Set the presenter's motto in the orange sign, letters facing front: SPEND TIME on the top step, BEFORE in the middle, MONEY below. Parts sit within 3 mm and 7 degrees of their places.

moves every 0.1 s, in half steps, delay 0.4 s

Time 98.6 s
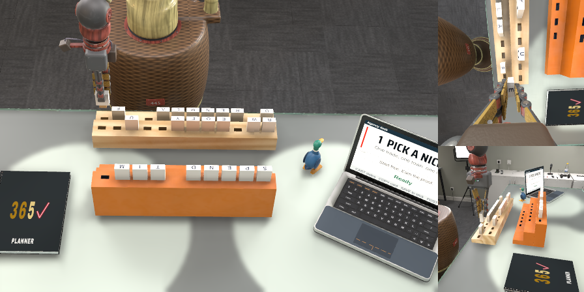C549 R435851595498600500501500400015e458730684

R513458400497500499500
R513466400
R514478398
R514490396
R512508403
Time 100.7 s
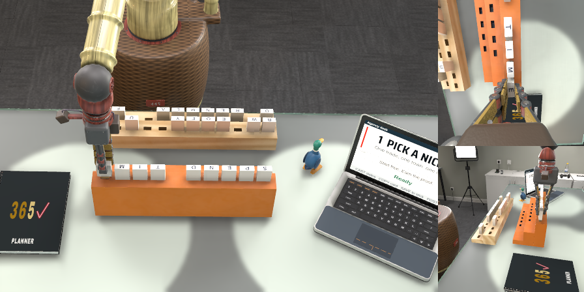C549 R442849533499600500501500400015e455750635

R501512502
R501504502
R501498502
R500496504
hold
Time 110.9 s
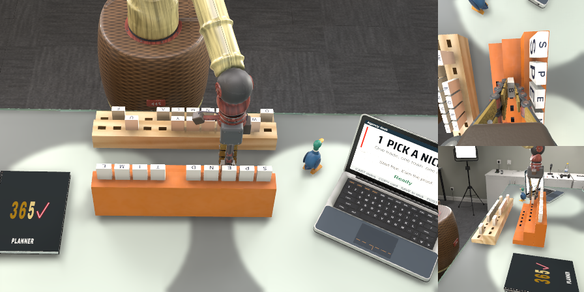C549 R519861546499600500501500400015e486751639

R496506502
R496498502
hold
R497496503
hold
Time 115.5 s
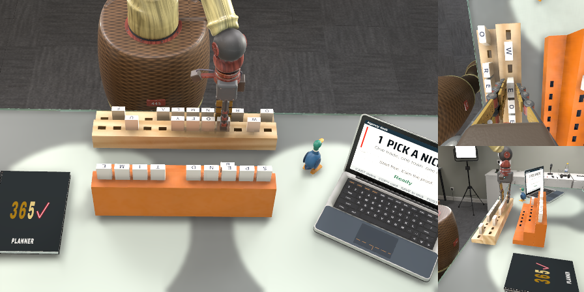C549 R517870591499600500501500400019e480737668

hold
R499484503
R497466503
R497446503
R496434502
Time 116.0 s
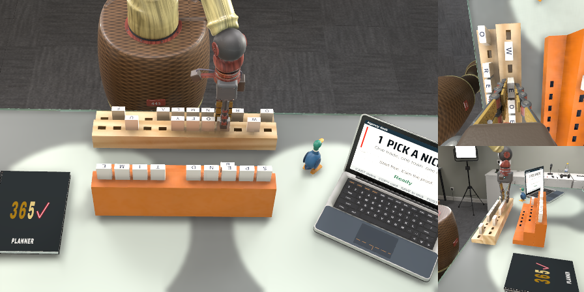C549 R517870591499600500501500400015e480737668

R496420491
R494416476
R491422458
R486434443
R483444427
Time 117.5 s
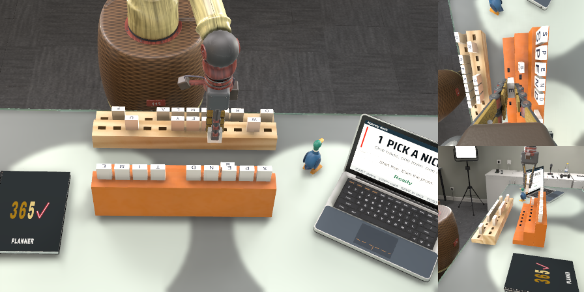C549 R510841553499600501501501400015e479741652

R496532502
R497516503
hold
hold
R497498503
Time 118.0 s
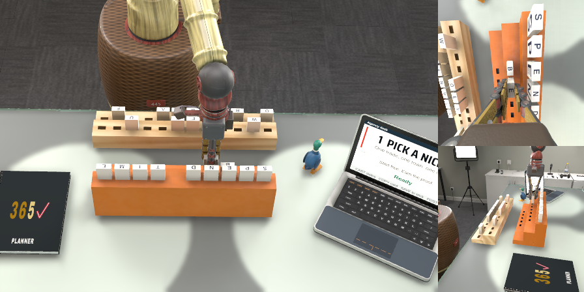C549 R508857546499600500501500400015e481748641

R497500503
R497506503
R497514503
R497520503
R496520502
R496520502
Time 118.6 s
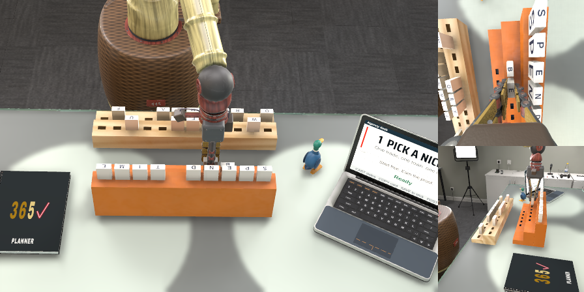C549 R508859546499600500501500400015e481749641

R496522502
R496516502
hold
R496504502
R496496502
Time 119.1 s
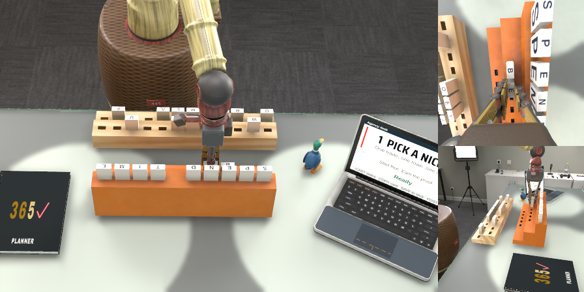C549 R508863546499600500501500400015e481750639

hold
R497494503
hold
hold
hold
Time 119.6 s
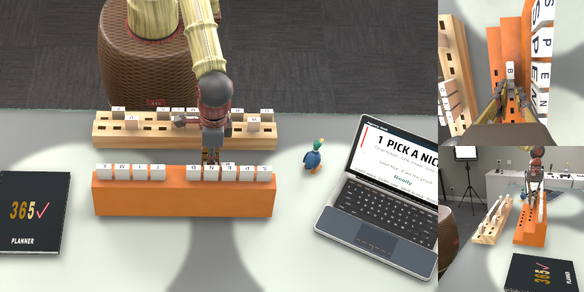C549 R508864546499600500501500400015e481751639

hold
hold
R497492503
hold
hold
hold
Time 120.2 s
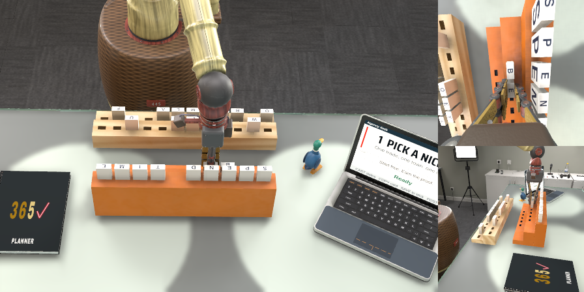C549 R508864546499600500501500400015e481750639

R497496503
hold
hold
hold
R497496503500500500500
hold
hold
hold
R497496503500500500510
R497496503500500500506
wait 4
R498494501500500500507
R498480501
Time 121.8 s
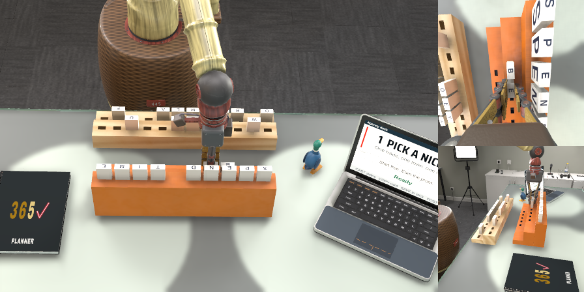C549 R508863546499600499501499400015e481750640

R496462502
R491446508
R483440516
R472434525
R461434536
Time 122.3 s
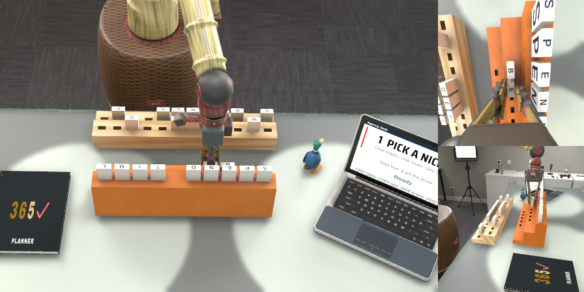C549 R508861546499600499501499400022e481749641

R447442549
R436454558
R426470565
R421482569
R420494572
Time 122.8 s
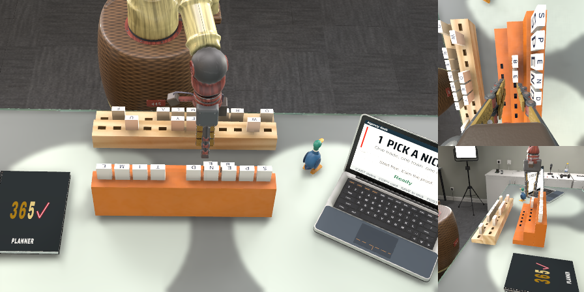C549 R503847551499600499501499400028e477742649

R420502572
R420512572
R418520573
R420524572
R420526572
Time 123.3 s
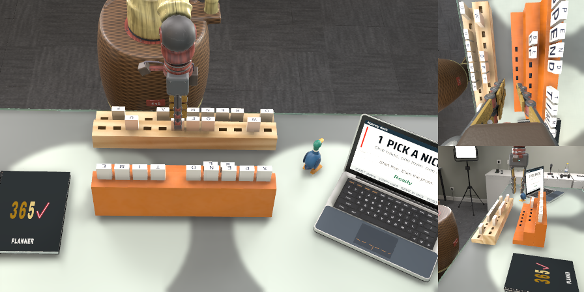C549 R483841569500600499501499400028e467733670

R420526572
R420528572
R427534567
R435540557
R449540544
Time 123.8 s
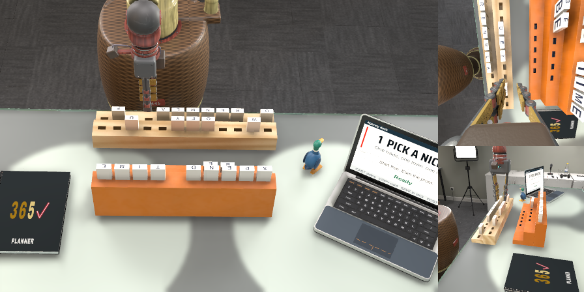C549 R464846586500600499501499400028e463730682

R462536532
R475530522
R486524513
R495512509
hold
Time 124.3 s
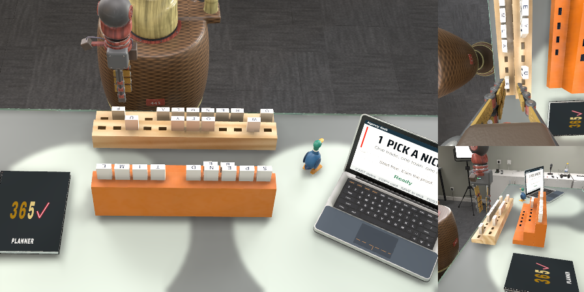C549 R446857603500600499501499400028e460730691

R499496503
hold
hold
hold
R500498500
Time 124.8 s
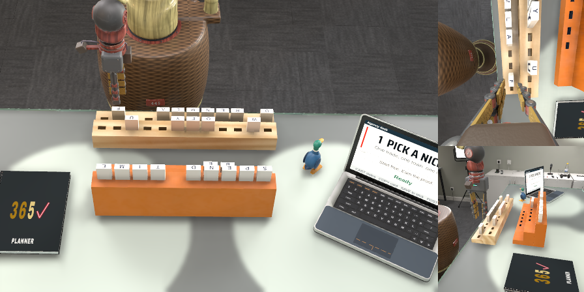C549 R443861605499600500501500400028e460731690

R500500500
hold
R501498502
hold
hold
R499504503
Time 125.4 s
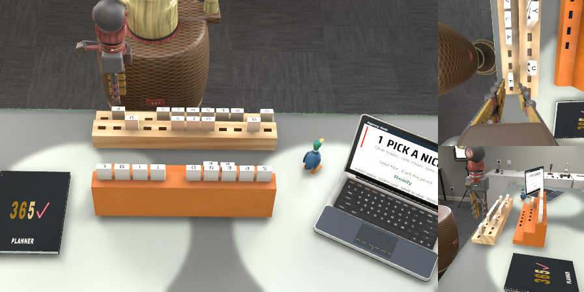C549 R443861605499600500501500400028e460731689

R499514503
R499526503
R499536503
R499544503
R499544503500500500495
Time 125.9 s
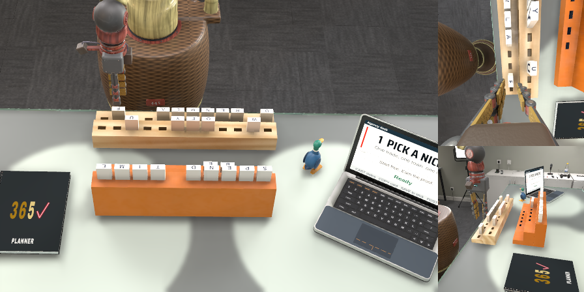C549 R444862605499600500501500400028e460731689

R499538503
R499530503498500501480
R498516501
R499506503
R499500503
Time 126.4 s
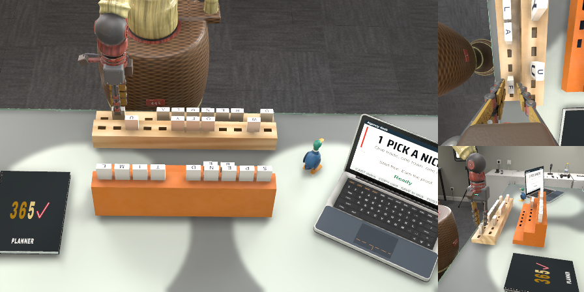C549 R444874605499600500501501400028e458734681

hold
hold
R499484503
R500468504
R499446503
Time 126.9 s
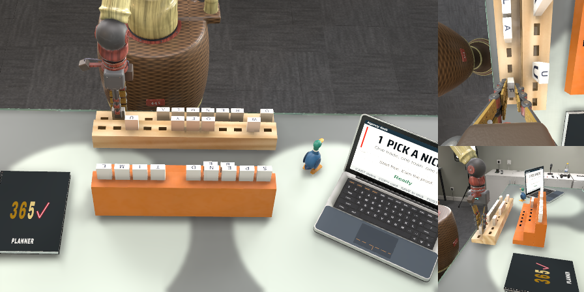C549 R444877605499600499501499400016e458734680

R503432501
R509420492
R521416482
R532422469
R542434456
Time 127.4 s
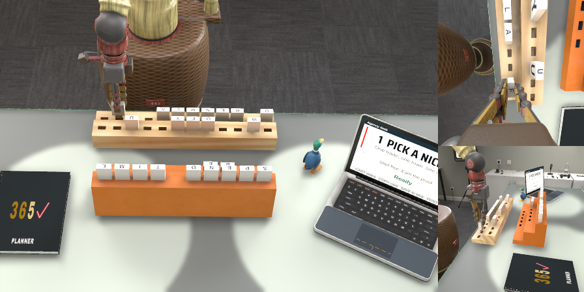C549 R444867605499600499501499400015e459732686

R553448442
R562458432
R565470428
R567480429
R569490428
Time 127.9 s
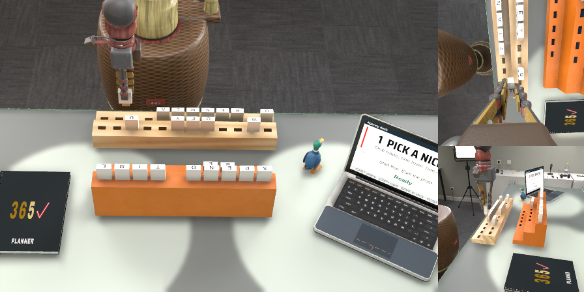C549 R451850597498600499501500400015e461730689

R568496427
R568504427
R568510425
R568514425499500498500
R568516425
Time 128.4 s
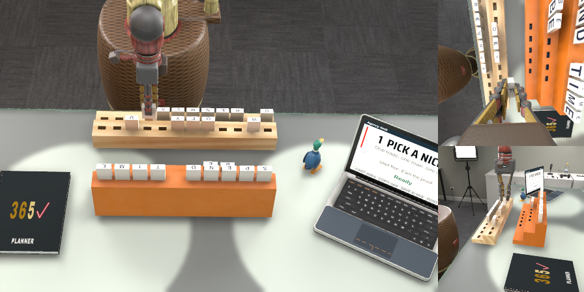C549 R471845575498600500501500400015e465732671

R562522432
R554528439
R543530453
R531528465
R517526479
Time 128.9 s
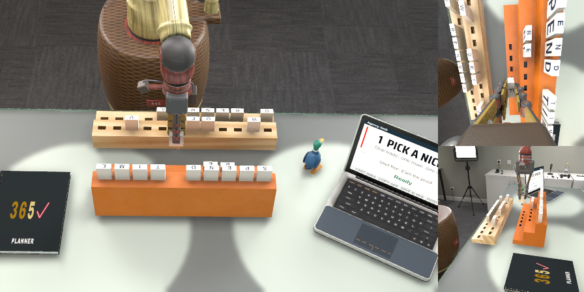C549 R488849557498600501501501400015e471739655

R507522491
R501512497
hold
hold
hold
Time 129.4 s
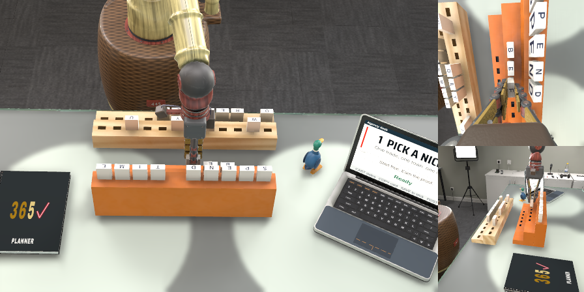C549 R497857546499600500501500400015e476746643

hold
hold
R494496502
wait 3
R497506503
R497514503
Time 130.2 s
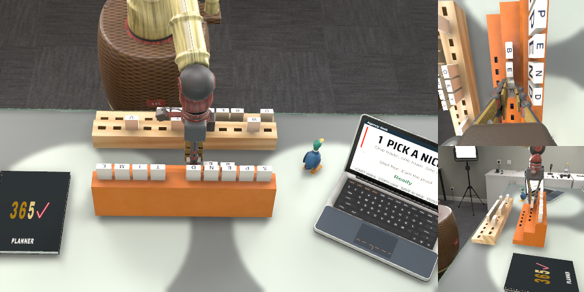C549 R497858546499600500501500400015e477747642

R497520503
R498518501
R497522503
R497522503
R497518503
R497512503
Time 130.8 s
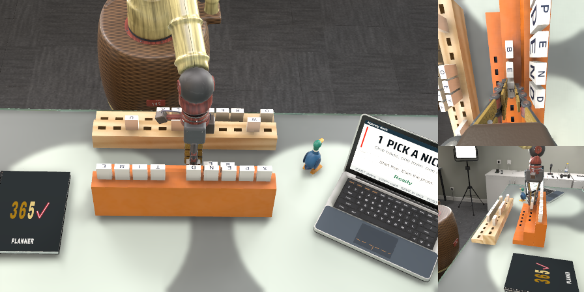C549 R497861546499600500501500400015e477748641

R497506503
R496498502
R497496503
hold
R497496503
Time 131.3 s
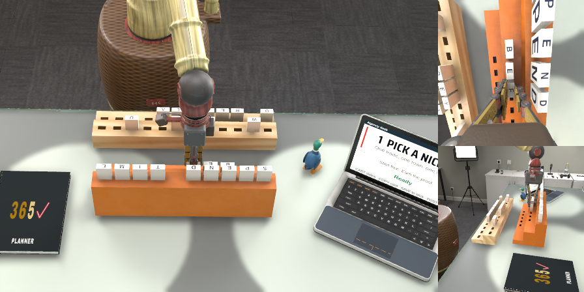C549 R497863546499600499501499400015e477749640

hold
R497496503499500498510
R497496503499500498506
hold
hold
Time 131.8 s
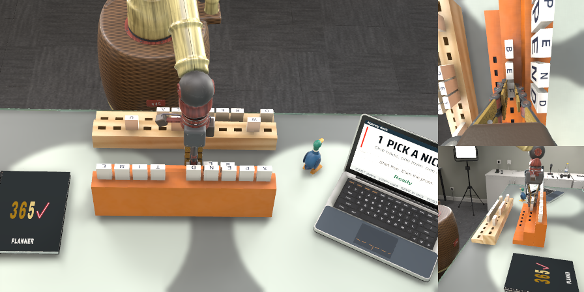C549 R497863546499600500501500400015e477749640

hold
hold
R496494502500500500507
R496482502
R497466503
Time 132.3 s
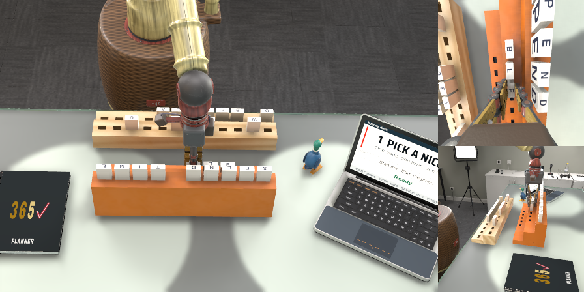C549 R497863546500600499501499400021e477749641

R500452511
R502448521
R505448537
R508452553
R513470575
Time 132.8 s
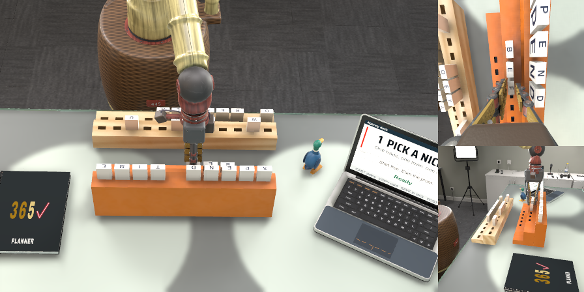C549 R497858547500600499501499400027e476747643

R517490589
R517506599
R518516606
R517526599
R515534589
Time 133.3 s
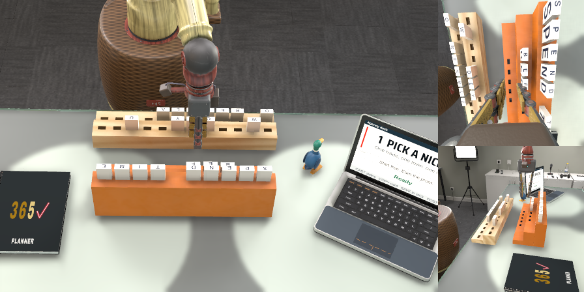C549 R500849559499600499501499400028e475740653

R511534571
R507532556
R505528537
R501524523
R500512509
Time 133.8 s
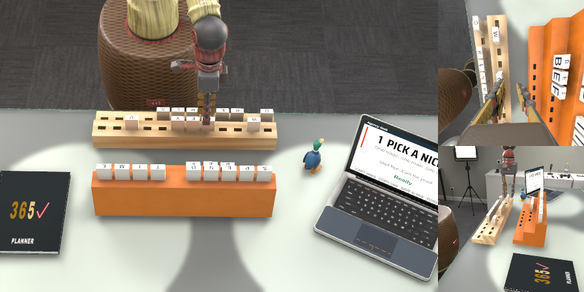C549 R505856584499600499501499400028e474734670

R497502503
hold
R497496503
hold
hold
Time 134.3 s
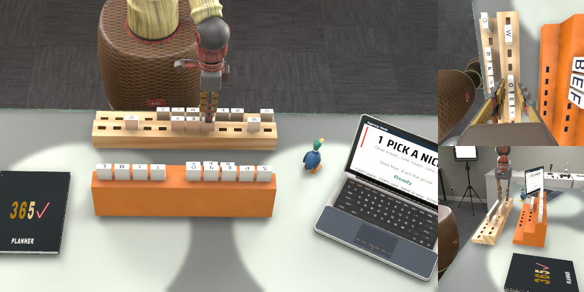C549 R507862591500600499501499400028e475734673

R498506501
R496516502
R497522503
R497522503500500500495
R499520503
R498518501500500500480
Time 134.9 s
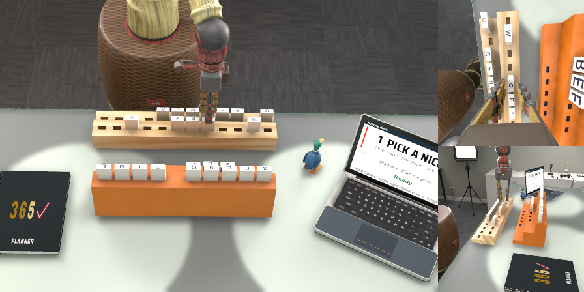C549 R507863591500600499501499400028e475734673

R496512502
R496506502
hold
hold
R497484503
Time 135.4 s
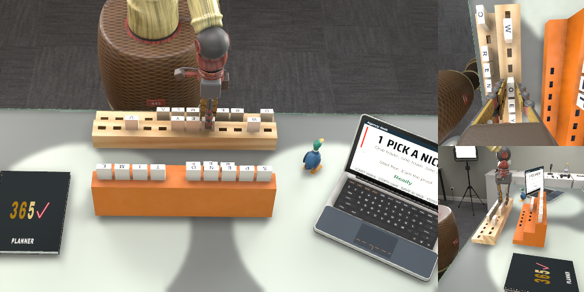C549 R507869591499600500501500400017e476736669

R497466503
R498442501
R497428499
R493414490
R486408478
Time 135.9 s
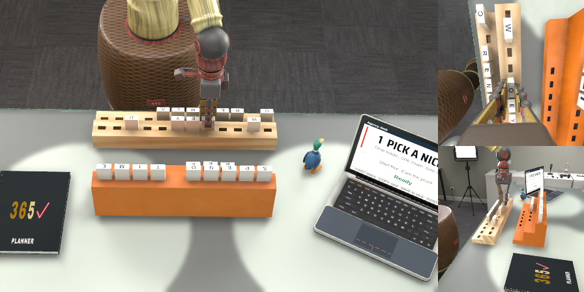C549 R507867591499600500501500400015e476735671

R478412459
R472424445
R467444429
R461462416
R456482410
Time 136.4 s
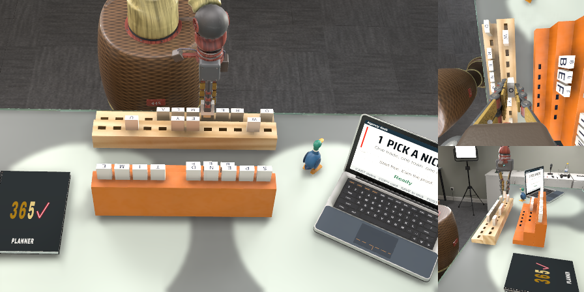C549 R505848587500600499501499400015e473732677

R454494409
R455510413
R458526418
R466544432
R473556448
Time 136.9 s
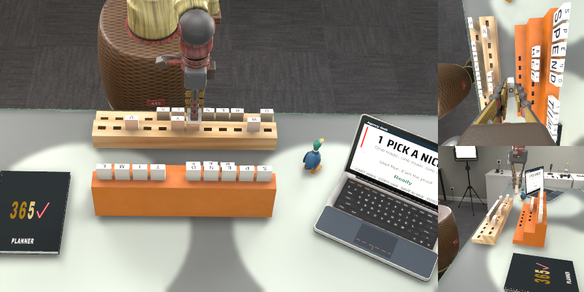C549 R496837566500600501501501400015e472734666

R481560467
R488556481
R494546492
R496538500
R497520503
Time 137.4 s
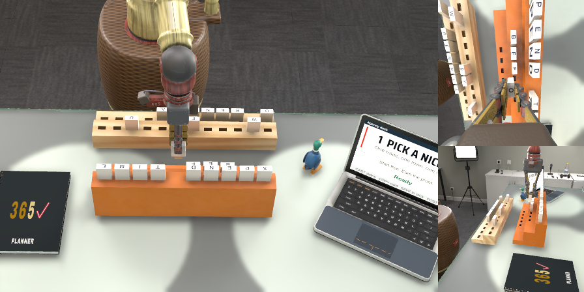C549 R487850547499600501501501400015e472744646

hold
hold
hold
R498506501
R498516501
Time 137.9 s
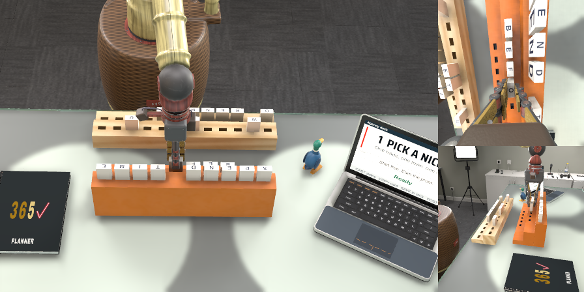C549 R486858546499600500501500400015e472746642

R497522503
R497520503
R497522503
R497524503
hold
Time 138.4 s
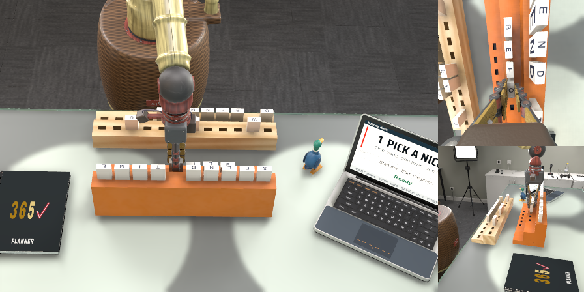C549 R486860546499600500501500400015e472747642

hold
R496504502
R496498502
R497496503
hold
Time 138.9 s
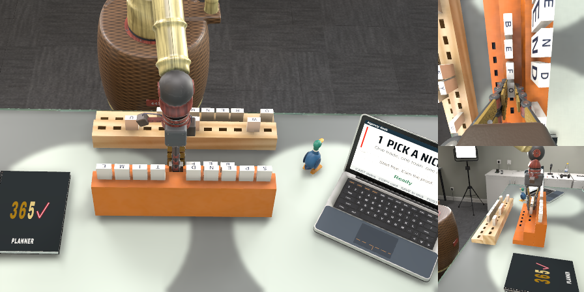C549 R486863546499600500501500400015e472748640

R497496503
hold
R497496503500500500510
R497496503500500500506
hold
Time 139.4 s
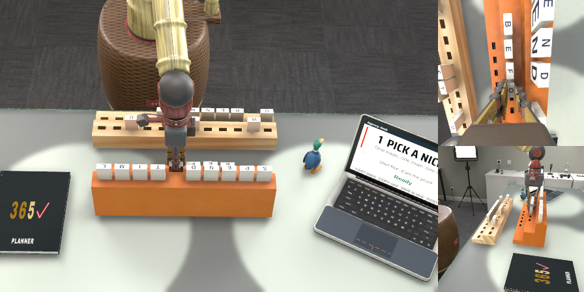C549 R486863546499600500501500400015e472748641

hold
hold
hold
R498494501500500500505
R498480501
R499464503
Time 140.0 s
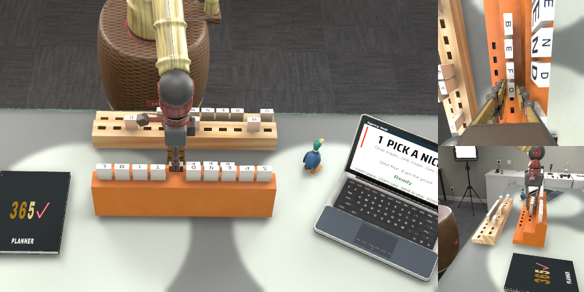C549 R486863546499600500501500400023e472748641

R503452512
R509446520
R520444535
R530450548
R541468565
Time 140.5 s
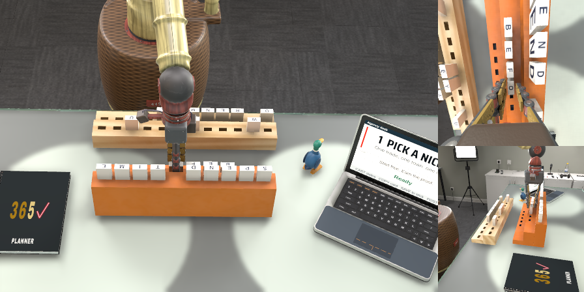C549 R486859546499600500501500400027e472747642

R550486579
R557500591
R559506596
R560510598
R562510597
